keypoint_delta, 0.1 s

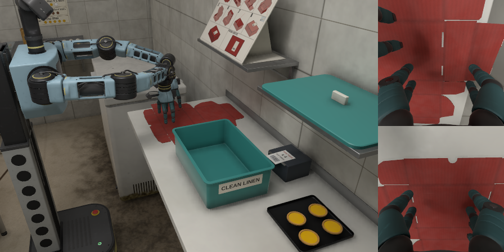R -121 696 1369, 0 100 0, -34 0 94, 102, tips 19 -59 131, 19 59 131, -19 59 131, -19 -59 131. L -93 695 1518, 8 100 0, -34 3 94, 102, tips 19 59 131, 19 -59 131, -19 -59 131, -19 59 131. Base. Camera 1602, -1 48 87, 100 1 0

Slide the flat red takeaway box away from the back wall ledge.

R500501500502499496499499505t500500500i500500500m500500500r500500500 L501501500498500504501500495t500500500i500500499m500500499r500500499
